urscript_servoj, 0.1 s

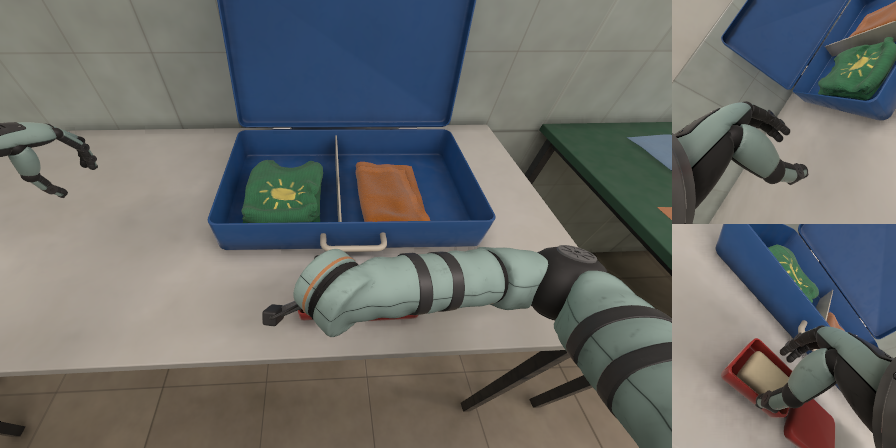R joints 73 30 -67 120 77 -129 138, 445 -2 47, 0 0 -100, 100 0 0, 58, tips 13 4 105, 18 75 105, 3 75 105. L joints 63 99 -44 106 106 -52 24, 560 370 220, 17 -3 -98, -93 33 -17, 44, tips 12 -11 104, 18 -67 105, 3 -68 105. Torso joints 175. Base. Head -3 36. Camera 192 -3 509, 66 -4 -75, -5 -100 1
servoj([1.2678, 0.5316, -1.1753, 2.0946, 1.3386, -2.2522, 2.4083]) # right
rq_move(71) # right
set_thumb([0.013, 0.004, 0.105]) # right
set_index([0.018, 0.075, 0.105]) # right
set_middle([0.003, 0.075, 0.105]) # right
servoj([1.0944, 1.7273, -0.7697, 1.8574, 1.8514, -0.9069, 0.4272]) # left
rq_move(116) # left
set_thumb([0.012, -0.011, 0.104]) # left
set_index([0.018, -0.067, 0.105]) # left
set_middle([0.003, -0.068, 0.105]) # left
set_torso([0.175])
set_base([0.000, 0.000, 0.0000])
set_head([-0.0519, 0.6269])

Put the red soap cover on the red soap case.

servoj([1.2905, 0.5434, -1.1612, 2.1120, 1.3880, -2.2793, 2.4305]) # right
rq_move(60) # right
set_thumb([0.013, 0.002, 0.105]) # right
set_index([0.018, 0.077, 0.105]) # right
set_middle([0.003, 0.076, 0.105]) # right
rq_move(115) # left
